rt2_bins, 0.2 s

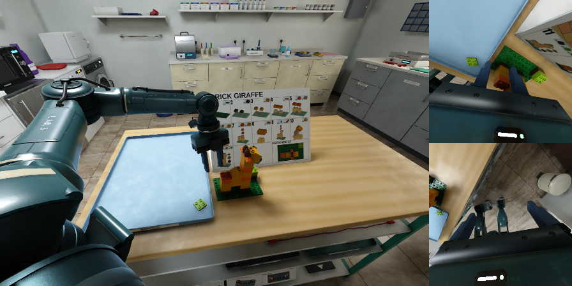R 422 -201 315, 0 0 -100, 0 -100 0, 110. L 445 269 90, -10 -19 -98, 88 -48 1, 40. Base. Camera 103 47 483, 68 43 -59, 54 -84 0

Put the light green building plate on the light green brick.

0 128 128 128 128 128 128 0 92 128 121 128 127 149 161 128 128 128
